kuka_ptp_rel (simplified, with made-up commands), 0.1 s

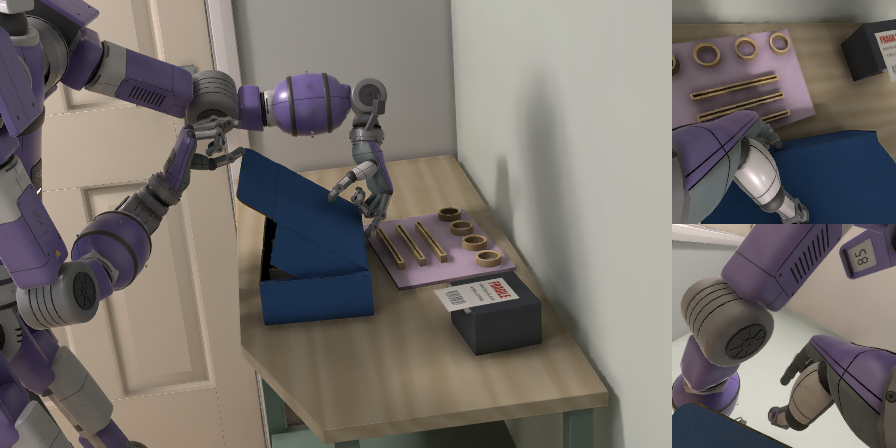R joints 28 -2 -80 92 -118 -64 103, 333 208 275, 94 33 1, -1 0 100, 20, tips 15 22 124, 16 71 126, 7 44 74, -10 40 66. L joints 68 24 -18 40 56 -98 25, 522 230 109, -59 -62 -52, -63 -5 78, 56, tips 15 1 125, 15 -95 125, 6 -44 74, -10 -40 66. Torso joints 499. Base. Camera 633 -1491 815, -8 92 -39, 100 4 -9

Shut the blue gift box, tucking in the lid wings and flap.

R: PTP_REL {A1 0.32, A2 -0.17, A3 -1.32, A4 -2.70, A5 -2.43, A6 -2.75, A7 1.96}
R: GRIP(20.0)
L: PTP_REL {A1 0.05, A2 -0.02, A3 -0.01, A4 -0.11, A5 -0.01, A6 0.03, A7 -0.05}
L: GRIP(55.8)
